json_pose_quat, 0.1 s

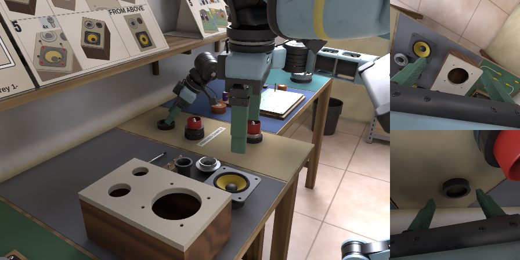R 782 -169 824, 58 15 -80, -25 97 -1, 80. L 447 300 1035, 0 0 -100, 0 100 0, 110. Base. Camera 372 757 1250, 30 -85 -43, -95 -32 -2
{"right": {"position": [0.782, -0.169, 0.824], "rotation": [0.315, -0.121, 0.941, 0.037], "gripper": 0.080}, "left": {"position": [0.447, 0.300, 1.035], "rotation": [0.001, -0.001, 1.000, 0.000], "gripper": 0.110}, "base": [0.000, 0.000, 0.000]}

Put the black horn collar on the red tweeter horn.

{"right": {"position": [0.789, -0.163, 0.813], "rotation": [0.319, -0.122, 0.939, 0.036]}, "left": {"position": [0.447, 0.300, 1.034]}}
